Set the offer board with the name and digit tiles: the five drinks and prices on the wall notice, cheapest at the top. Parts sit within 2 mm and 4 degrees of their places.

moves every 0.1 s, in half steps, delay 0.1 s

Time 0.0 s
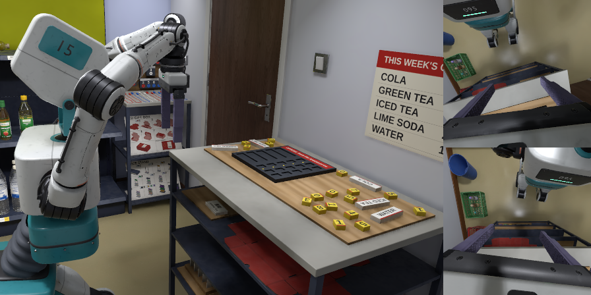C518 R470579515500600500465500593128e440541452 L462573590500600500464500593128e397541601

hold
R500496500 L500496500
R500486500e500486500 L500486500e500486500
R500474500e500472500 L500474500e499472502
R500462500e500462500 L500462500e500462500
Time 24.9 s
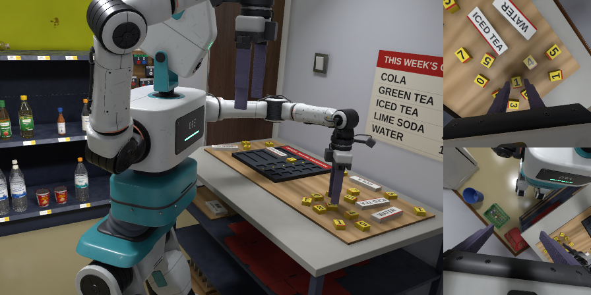C518 R518542460500600500530500595128e456504429 L598635540500600500491500400040e554576600

L494524504500490500500
L496528503
L499522502501498498460
L500514500
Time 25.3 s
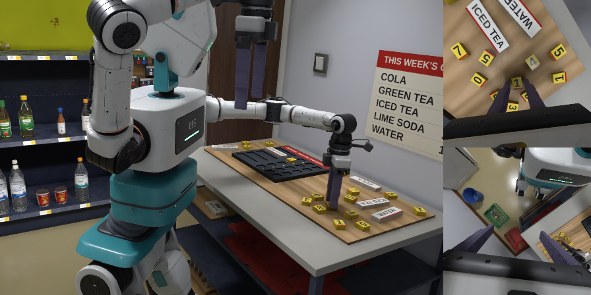C518 R518542460500600500530500595128e456504429 L597640540500600500496500400040e553578601

L500508500500500500500
hold
hold
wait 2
L500482500
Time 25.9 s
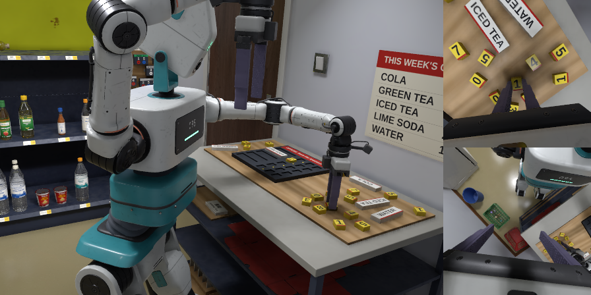C518 R518542460500600500530500595128e456504429 L597641540500600500496500400027e553578601

L499464502
L499454515500498500500
L497458537500494500500
L493466562500488500500
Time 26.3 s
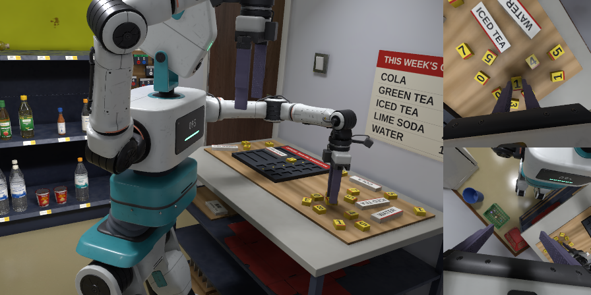C518 R518542460500600500530500595128e456504429 L597633542501600500497500400027e552575604

L491474583500484500500
L489486600499482502500
L487496610501480503500
L487502614502478501500
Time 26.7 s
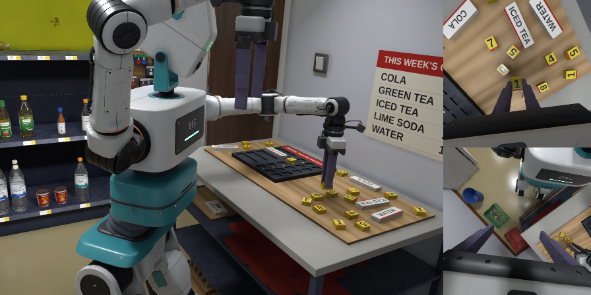C518 R518542460500600500530500595128e456504429 L595629561500600499509499400027e544574619

L487500614502478501500
L488500613500480500500
L488500613500480500500
L489500614502478501500
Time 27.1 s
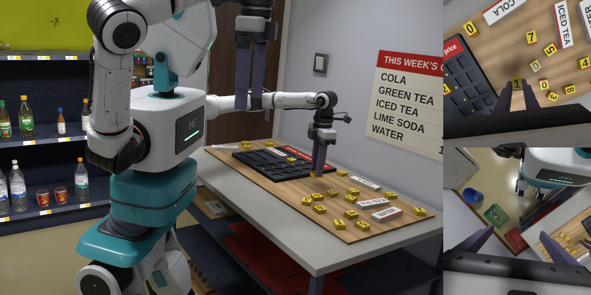C518 R518542460500600500530500595128e456504429 L592629586501600500525499403027e532574633

L489500614502478501500
L487500614502480501500
L486502612500480500500
L489506597500482500500
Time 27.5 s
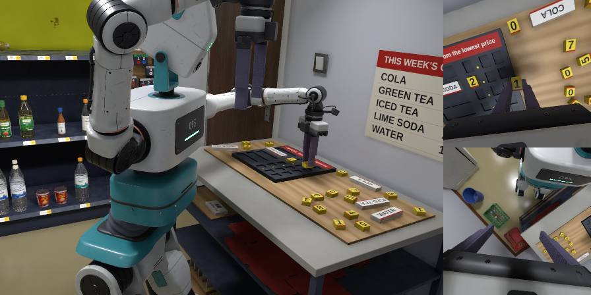C518 R518542460500600500530500595128e456504429 L590629611500600500540500408027e520574642

L492512577502486501500
L496518552502490501500
L498520530
L500514513501498498500
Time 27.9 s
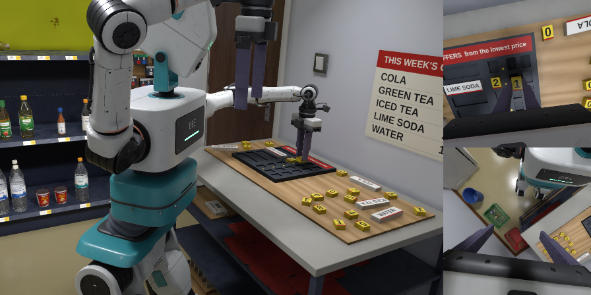C518 R518542460500600500530500595128e456504429 L588632626499600500549500413027e516574645

hold
hold
hold
L499508497
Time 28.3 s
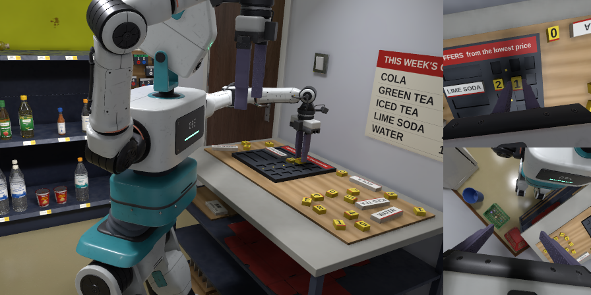C518 R518542460500600500530500595128e456504429 L588633627500600500550500413027e515574645

L499516497
L498518499
L498516499
L500514500
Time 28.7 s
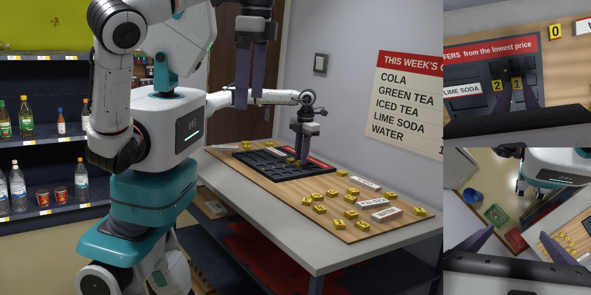C518 R518542460500600500530500595128e456504429 L588636627500600500550500413027e515574645

L500512500
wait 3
L500500500500500500510
L500500500500500500505
hold
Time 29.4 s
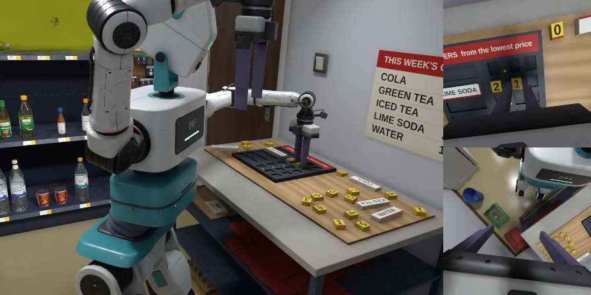C518 R518542460500600500530500595128e456504429 L588638627500600500550500413027e515575645

hold
hold
hold
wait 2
L500486500
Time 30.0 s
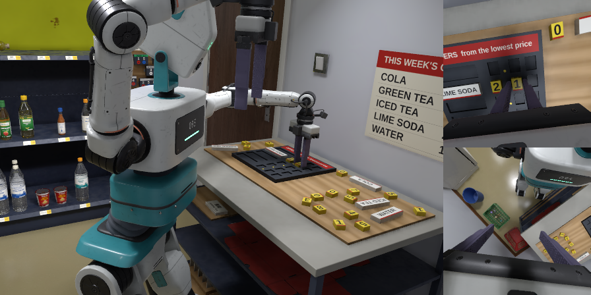C518 R518542460500600500530500595128e456504429 L588638627500600500550500413032e515575645

L502470496500502500513
L505464482500510500500
L509468464500522500500
L517476441502540501500e534494481
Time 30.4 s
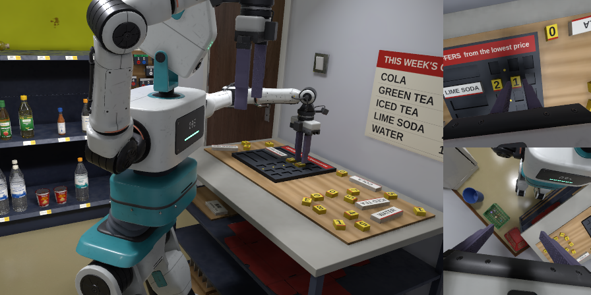C518 R518542460500600500530500595128e456504429 L588633625500600500547500412037e516574645

L524482418502554501500e547494474
L530490401500564500500e556498466
L530496392500570500500e562504458
L531500390500574500500e564502449
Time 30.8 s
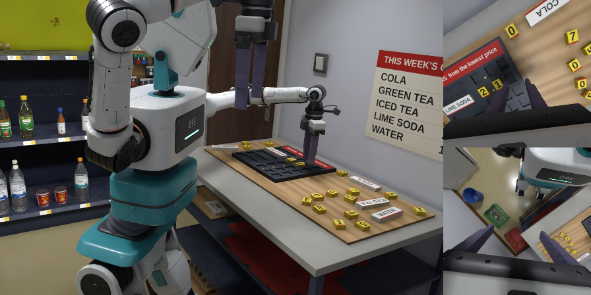C518 R518542460500600500531500595128e456503429 L593629609500600500511500401045e525573639

L531500390500574500500e562500444
L532500388500574500500e561498437
L531502390500572500500e556500434
L527510404498562499500e549500440
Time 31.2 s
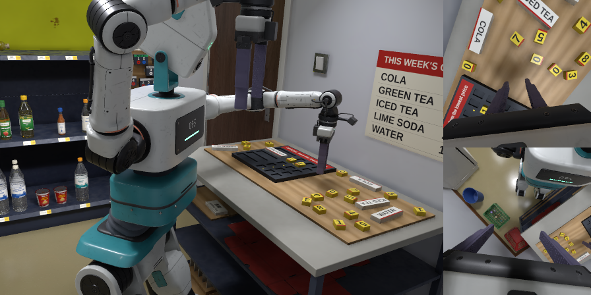C518 R518542460500600500530500595128e456504429 L600629584500600501456501410045e539574626

L521518423498550499500
L515526449500534500500
L508530471500520500500
L505520487
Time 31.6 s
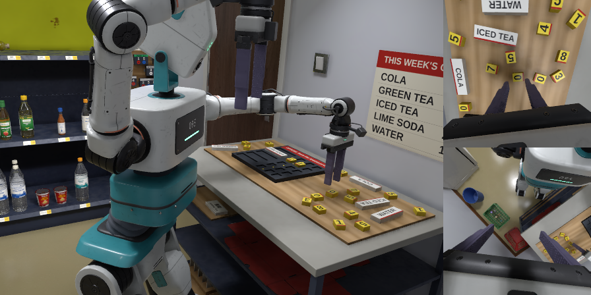C518 R518542460500600500530500595128e456504429 L605632567500600501425500433045e547574614

L502506496498502499500
L500500500
hold
L500502500
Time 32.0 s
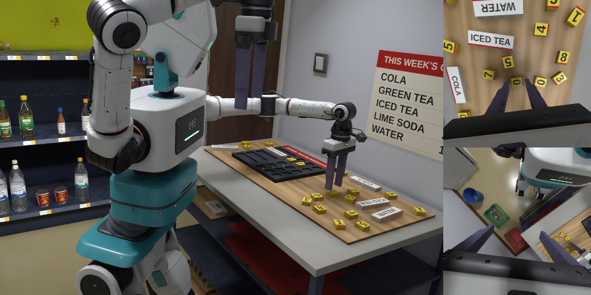C518 R518542460500600500530500595128e456504429 L605635566500600500423500437045e548575614

L497512501
L497524501
L499528502500502500500
L499524502500502500460
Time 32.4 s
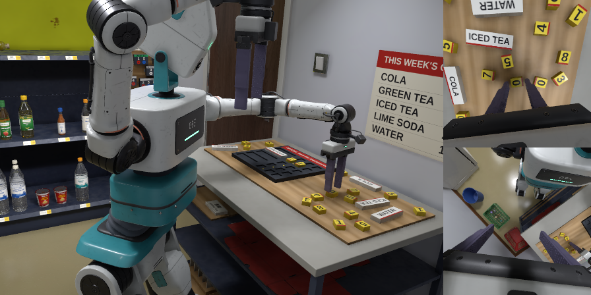C518 R518542460500600500530500595128e456504429 L605638566500600500423500436045e547576614

L500514500500500500460
L500506500500500500460
L500502500500500500500
L500500500500500500465
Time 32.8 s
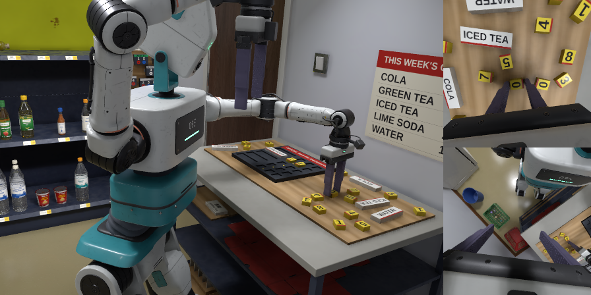C518 R518542460500600500530500595128e456504429 L605641566500600500422500437035e547578614

hold
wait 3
L500480500
L500462504
L495454518
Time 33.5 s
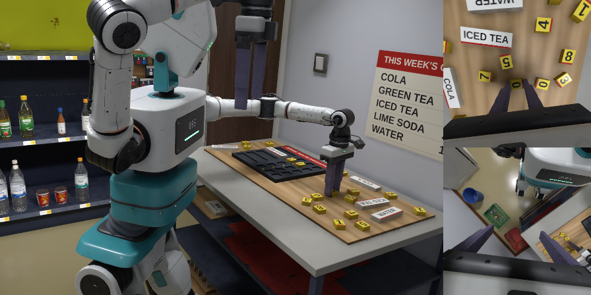C518 R518542460500600500530500595128e456504429 L605638566500600500422500437035e547576614

L491458536500502500500
L486466563500506500500
L481476587500508500500
L476488604499510502500
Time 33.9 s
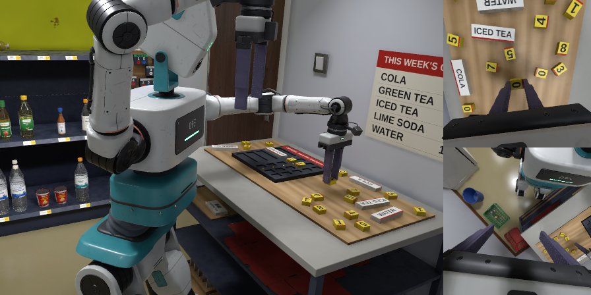C518 R518542460500600500530500595128e456504429 L603630576501600500420500439035e541574623

L475496615501512503500
L474500617502512501500
L474502613502510501500
L477506598502508501500
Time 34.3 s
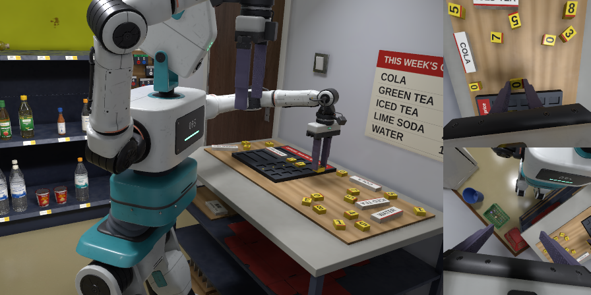C518 R518542460500600500530500595128e456504429 L598629598500600500416500445035e532574633

L482512580500506500500
L488518554500506500500
L494522533
L497514514
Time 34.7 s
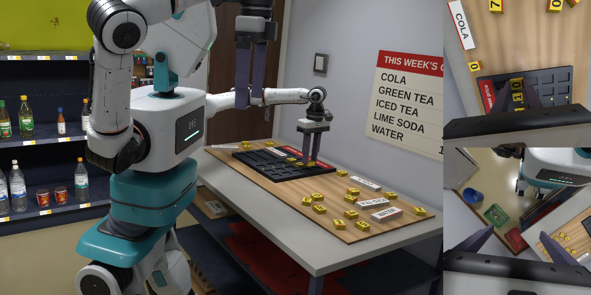C518 R518542460500600500530500595128e456504429 L594631615500600499413500450035e523574640

hold
L500500500
hold
L500502500
L500508500
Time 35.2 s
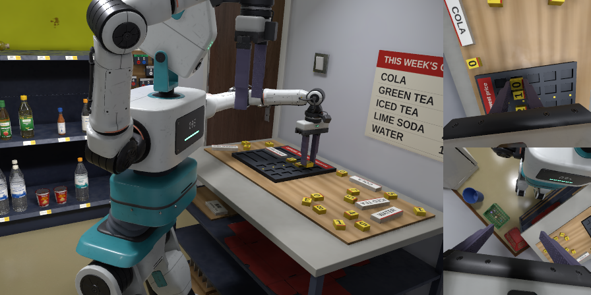C518 R518542460500600500530500595128e456504429 L593633617500600500413500450035e522574641

L499516502
L499518502
L500516500
L500514500
